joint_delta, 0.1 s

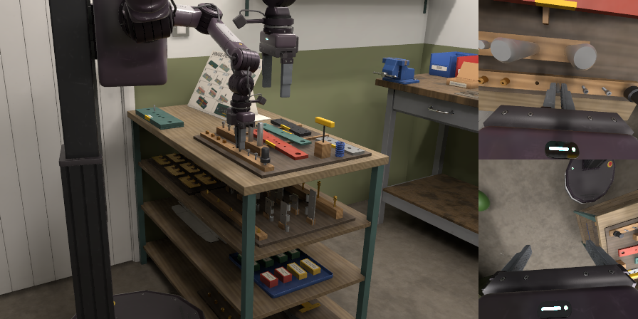R joints 10 126 0 128 -74 35 130, 339 -372 1156, 0 0 -100, 0 100 0, 110. L joints 85 29 -113 105 -67 -11 -1, 397 100 869, 0 1 -100, 24 -97 -1, 10. Torso joints 800. Base. Camera -51 -1410 1361, 27 91 -33, 96 -28 1

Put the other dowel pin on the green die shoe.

L500500500501500500500490 B500500500
